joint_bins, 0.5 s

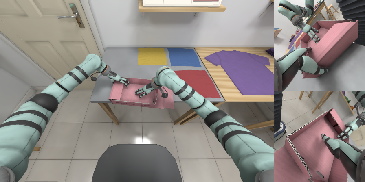R joints 48 31 -35 104 86 -104 6, 481 -79 772, 7 -24 -97, 18 96 -22, 25, tips 46 87 62, 23 122 80, 4 128 87. L joints 60 40 -41 75 119 -91 -38, 551 130 779, 0 0 -100, 12 99 0, 71, tips 17 -25 106, 18 -106 93, 4 -111 91. Torso joints 178. Base. Head 0 45. Camera 178 0 1281, 54 0 -84, 0 -100 0

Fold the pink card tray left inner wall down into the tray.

128 128 128 129 128 128 128 71 128 128 128 128 128 128 128 129 127 126 131 130 127 131 126 125 170 128 126 129 128 129 128 128 128 128 128 128 128 128 128 128
